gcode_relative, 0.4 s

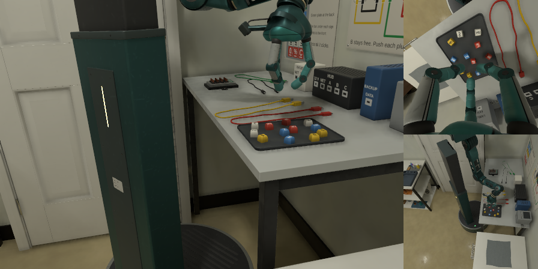R 102 -318 126, 1 0 -100, 100 -5 1, 27, tips 0 -22 153, 19 11 152, -19 11 152. Base. Camera -521 -652 269, 67 65 -36, 68 -73 -4

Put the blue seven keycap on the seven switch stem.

G91 G1 X-7.5 Y-8.2 Z-74.0 A0.7 B0.1 C-12.4 S27.4
